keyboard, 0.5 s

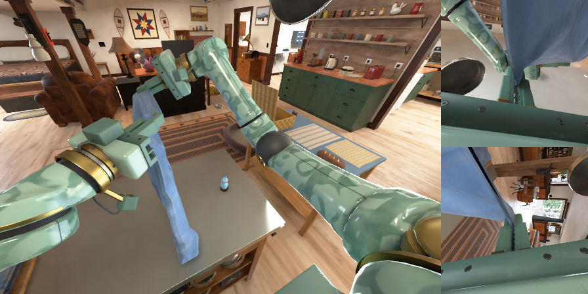R -216 144 450, -92 39 -9, -37 -91 -18, 4. L -128 146 281, 35 -6 93, -94 0 35, 4. Base. Head -26 37. Camera 1621, 0 60 80, 100 0 0

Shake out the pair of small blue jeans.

R> a37 f42 s16 i2 l4 x4 L> a37 f41 s17 k1 e2 x3
